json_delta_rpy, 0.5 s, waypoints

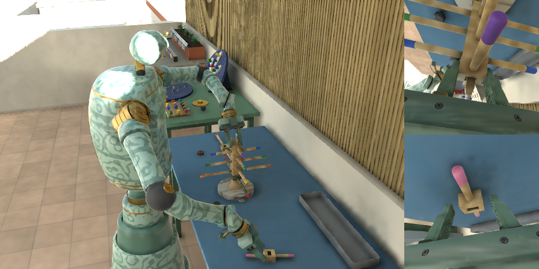R 522 -369 34, 63 1 -78, -2 100 -1, 60. L 437 86 245, 18 -61 -77, 96 28 0, 39. Base. Camera 376 -1484 1058, -5 90 -44, 100 4 -3

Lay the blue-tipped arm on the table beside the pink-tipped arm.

{"right": {"position": {"x": -42.1, "y": 78.4, "z": 65.1}, "rotation": {"roll": -0.1, "pitch": 0.0, "yaw": 2.6}}, "left": {"position": {"x": 0.5, "y": 0.6, "z": 51.5}, "grip": 0.27}, "base": {"forward": -0.1, "left": -0.1, "turn_left": 0.0}}
